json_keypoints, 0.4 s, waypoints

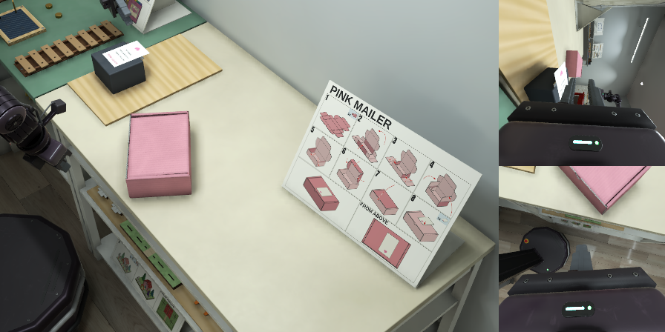R 408 -164 966, 19 32 -93, 87 -50 1, 0. L 432 455 950, 54 -83 -15, 2 -16 99, 24. Base. Camera 913 -1201 2090, -5 69 -73, 100 7 0
{"right": {"points": [385.1, -202.9, 1076.8, 399.6, -159.1, 965.5, 417.0, -169.2, 965.7]}, "left": {"points": [367.6, 554.8, 967.4, 432.3, 451.5, 971.4, 431.5, 458.6, 928.3]}, "base": [0.0, 0.0, 0.000]}

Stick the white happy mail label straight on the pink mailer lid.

{"right": {"points": [389.9, -207.2, 1073.7, 403.9, -162.9, 962.6, 421.2, -173.0, 962.6]}, "left": {"points": [372.1, 550.8, 968.0, 436.8, 447.5, 971.6, 436.0, 454.7, 928.5]}, "base": [-12.2, 16.4, -0.023]}
